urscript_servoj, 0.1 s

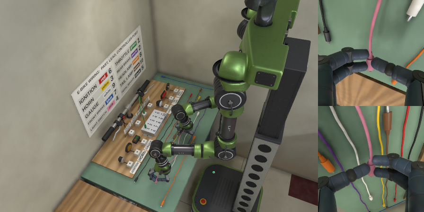R joints -42 2 85 11 -111 55, 365 -9 28, 26 -25 -93, 96 -8 28, 3, tips 0 -10 127, 12 10 130, -12 11 131. L joints 19 -9 98 -17 -108 -9, 374 382 33, 27 28 -92, -95 -9 -30, 3, tips 0 9 126, 12 -11 130, -12 -12 131. Torso joints 753. Base. Camera -37 996 1390, 34 -61 -72, -90 -43 -7
servoj([-0.7260, 0.0409, 1.4841, 0.1871, -1.9427, 0.9545]) # right
rq_move(249) # right
set_thumb([0.000, -0.010, 0.127]) # right
set_index([0.012, 0.010, 0.130]) # right
set_middle([-0.012, 0.011, 0.131]) # right
servoj([0.3326, -0.1633, 1.7096, -0.3001, -1.8859, -0.1551]) # left
rq_move(249) # left
set_thumb([0.000, 0.009, 0.126]) # left
set_index([0.012, -0.011, 0.130]) # left
set_middle([-0.012, -0.012, 0.131]) # left
set_torso([0.753])
set_base([0.000, 0.000, 0.0000])

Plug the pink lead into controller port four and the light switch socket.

servoj([-0.6611, -0.0793, 1.7184, 0.1950, -1.8817, 0.9850]) # right
rq_move(255) # right
set_thumb([0.000, 0.003, 0.118]) # right
set_index([0.012, -0.003, 0.123]) # right
set_middle([-0.012, -0.003, 0.123]) # right
servoj([0.2462, -0.2198, 1.8683, -0.1051, -1.9334, 0.1018]) # left
rq_move(255) # left
set_thumb([0.000, -0.003, 0.119]) # left
set_index([0.012, 0.000, 0.124]) # left
set_middle([-0.012, 0.002, 0.124]) # left
set_base([0.000, 0.000, 0.0001])
